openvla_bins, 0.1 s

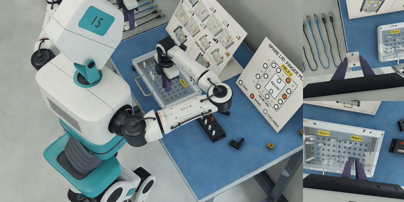R 66 -60 1688, 4 57 82, 46 72 -52, 15. L -103 -364 1821, 3 58 82, 46 71 -53, 47. Base. Camera 1402, -4 -58 -82

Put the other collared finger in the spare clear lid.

128 126 125 128 128 128 29 128 128 128 128 128 128 73 128 128 128
